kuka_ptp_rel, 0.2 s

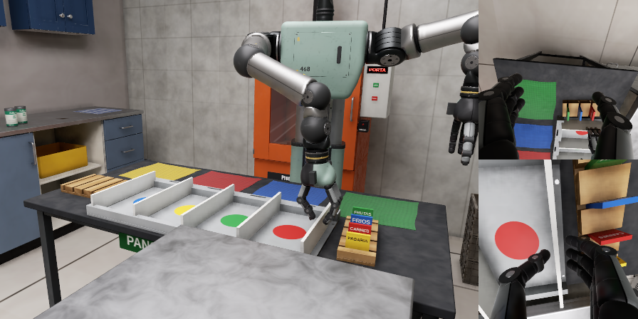R joints 83 -1 -107 56 -65 6 72, 597 41 71, 1 11 -99, 21 97 11, 24, tips 0 -22 145, 23 20 147, 0 20 146, -23 20 147. L joints 126 64 -132 110 -76 11 -60, 471 400 235, 1 -1 -100, 98 -20 1, 113, tips 0 66 145, 23 -64 147, 0 -64 147, -23 -64 147. Torso joints 815. Base. Camera 1557 54 460, -94 -23 -25, -24 97 1

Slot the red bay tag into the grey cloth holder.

R: PTP_REL {A1 3.25, A2 1.41, A3 0.01, A4 3.96, A5 -1.11, A6 1.42, A7 2.44}
R: GRIP(23.9)
L: PTP_REL {A1 -1.95, A2 -3.02, A3 0.69, A4 -0.79, A5 1.31, A6 0.58, A7 2.67}
L: GRIP(96.1)
L: SET_thumb({thumb_x 0.0, thumb_y -4.2, thumb_z 0.2})
L: SET_index({index_x 0.0, index_y 7.4, index_z 0.1})
L: SET_middle({middle_x 0.0, middle_y 7.4, middle_z 0.1})
L: SET_ring({ring_x 0.0, ring_y 7.4, ring_z 0.1})
